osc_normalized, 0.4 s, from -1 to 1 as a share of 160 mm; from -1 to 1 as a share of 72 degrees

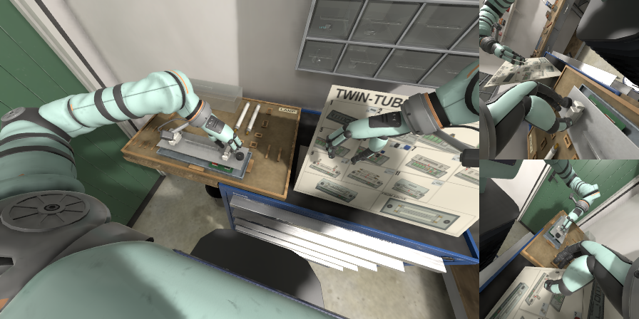R 359 -125 1144, 0 0 -100, 10 100 0, 32, tips 12 17 104, 20 62 105, 5 62 105. L 360 154 1070, 24 -3 -97, 6 100 -2, 22, tips 13 -22 104, 20 -56 105, 5 -57 105. Base. Head 18 52. Camera 94 24 1430, 54 19 -82, 31 -95 -2

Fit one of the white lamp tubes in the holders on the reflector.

[0.002, 0.001, -0.001, 0.000, 0.000, 0.000, 0.19, 0.000, 0.000, 0.000, 0.000, 0.000, 0.000, 0.000, 0.000, 0.000, 0.445, -0.039, 0.056, 0.005, 0.058, 0.010, 0.20, 0.003, 0.029, 0.000, 0.001, -0.024, 0.000, 0.001, -0.027, -0.003, 0.000, 0.000, 0.000, 0.000, 0.000]
